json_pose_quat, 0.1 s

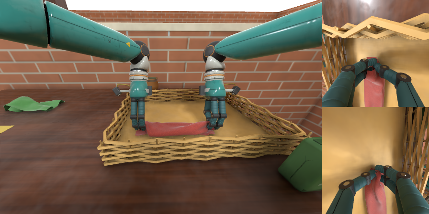R 493 -175 30, -40 0 -92, -92 -1 40, 0, tips 0 -6 143, 12 7 146, -12 8 146. L 488 70 30, -39 -1 -92, 92 2 -39, 0, tips 0 5 143, 12 -4 144, -12 -9 146. Base. Head 0 29. Camera 199 0 259, 88 0 -48, 0 -100 0
{"right": {"position": [0.493, -0.175, 0.030], "rotation": [0.145, 0.697, -0.687, -0.145], "gripper": 0.000, "thumb": [0.000, -0.006, 0.143], "index": [0.012, 0.007, 0.146], "middle": [-0.012, 0.008, 0.146]}, "left": {"position": [0.488, 0.070, 0.030], "rotation": [0.140, -0.685, -0.700, 0.143], "gripper": 0.000, "thumb": [0.000, 0.005, 0.143], "index": [0.012, -0.004, 0.144], "middle": [-0.012, -0.009, 0.146]}, "base": [0.000, 0.000, 0.000], "head": [0.001, 0.500]}

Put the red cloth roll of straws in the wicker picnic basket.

{"right": {"position": [0.492, -0.177, 0.030], "rotation": [0.127, 0.701, -0.691, -0.126], "gripper": 0.020, "thumb": [0.000, -0.021, 0.145], "index": [0.012, 0.019, 0.147], "middle": [-0.012, 0.020, 0.147]}, "left": {"position": [0.487, 0.072, 0.030], "rotation": [0.122, -0.689, -0.704, 0.125], "gripper": 0.019, "thumb": [0.000, 0.022, 0.146], "index": [0.012, -0.018, 0.147], "middle": [-0.012, -0.019, 0.147]}}
